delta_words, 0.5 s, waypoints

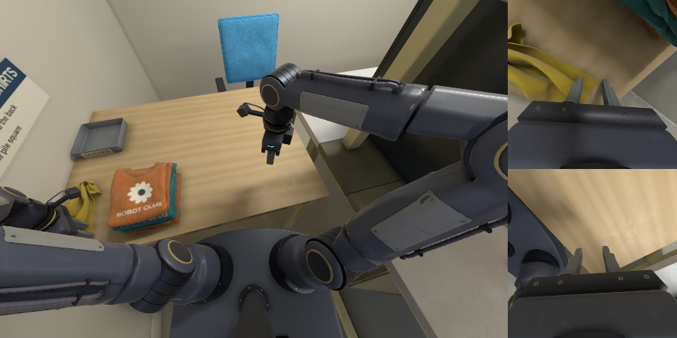R 56 422 315, 0 100 0, 26 0 97, 38. L -538 565 118, 1 100 0, 73 -1 -69, 35. Base. Head -5 58. Camera 585, 0 85 53, 100 0 0

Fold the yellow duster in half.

L down 8 tipaway 0 B500500500
